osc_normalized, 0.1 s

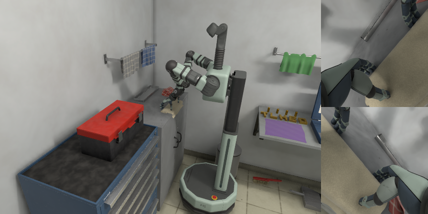R 415 -162 913, -1 0 -100, 100 -6 -1, 66, tips 13 0 104, 18 79 106, 3 79 106, -10 79 102. L 428 11 914, 0 0 -100, -100 6 0, 66, tips 13 0 105, 18 -79 105, 3 -79 105, -11 -79 102. Base. Camera -88 1589 1734, 31 -85 -44, -94 -35 2

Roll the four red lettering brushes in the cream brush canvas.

[0.000, 0.000, 0.000, 0.000, 0.000, 0.000, -0.58, -0.001, 0.016, 0.000, 0.000, 0.000, 0.000, 0.000, -0.007, 0.000, 0.000, -0.014, 0.000, 0.000, 0.000, 0.000, 0.000, 0.000, 0.000, -0.58, -0.001, -0.015, 0.000, 0.000, 0.014, 0.000, 0.000, 0.014, 0.000, 0.000, 0.013, 0.002, 0.000, 0.000, 0.000]
